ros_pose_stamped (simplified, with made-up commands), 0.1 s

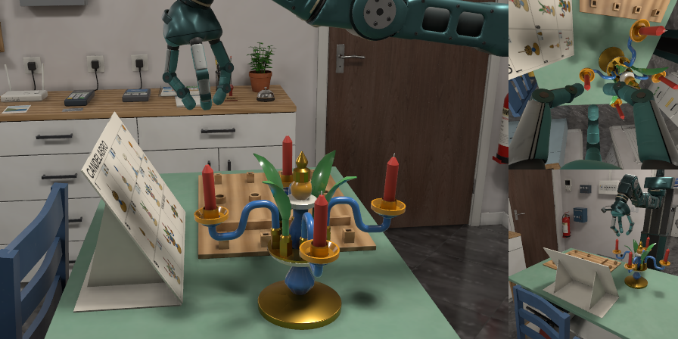R 697 -19 369, -13 12 -98, -87 47 17, 36, tips 0 -26 152, 23 13 152, -23 13 153. Base. Camera 751 935 571, -13 -94 -32, -99 15 -1
pose: {position: {x: 0.6971, y: -0.0186, z: 0.3693}, orientation: {x: 0.510, y: -0.856, z: -0.085, w: 0.023}}
gripper: {position: 0.0360}
thumb: {thumb_x: 0.0000, thumb_y: -0.0258, thumb_z: 0.1525}
index: {index_x: 0.0229, index_y: 0.0132, index_z: 0.1521}
middle: {middle_x: -0.0231, middle_y: 0.0134, middle_z: 0.1527}
base: {forward: 0.0000, left: 0.0000, turn_left: 0.000}

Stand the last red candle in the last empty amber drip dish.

pose: {position: {x: 0.6973, y: -0.0195, z: 0.3684}, orientation: {x: 0.509, y: -0.856, z: -0.085, w: 0.023}}
gripper: {position: 0.0363}
thumb: {thumb_x: 0.0000, thumb_y: -0.0258, thumb_z: 0.1526}
index: {index_x: 0.0234, index_y: 0.0138, index_z: 0.1520}
middle: {middle_x: -0.0236, middle_y: 0.0138, middle_z: 0.1527}
